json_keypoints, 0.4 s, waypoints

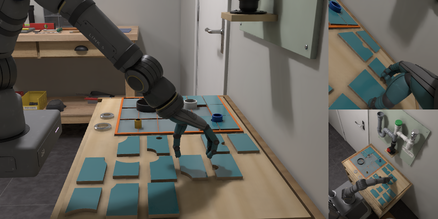R 540 -124 53, 2 -1 -100, 100 -2 2, 58, tips 12 4 104, 18 74 105, 3 75 105. Base. Camera 432 -878 406, 5 95 -31, 100 -6 0
{"arm": {"points": [538.0, -123.5, 173.0, 501.1, -123.6, 52.4, 578.6, -124.9, 53.6], "thumb": [12.5, 4.2, 104.3], "index": [17.9, 74.1, 105.4], "middle": [3.3, 74.6, 105.2]}, "base": [0.0, 0.0, 0.000]}

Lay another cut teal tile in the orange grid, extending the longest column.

{"arm": {"points": [538.4, -129.1, 150.4, 500.9, -128.2, 30.0, 578.4, -129.9, 30.8], "thumb": [12.7, 4.3, 104.3], "index": [17.9, 74.4, 105.8], "middle": [3.2, 74.9, 105.2]}}
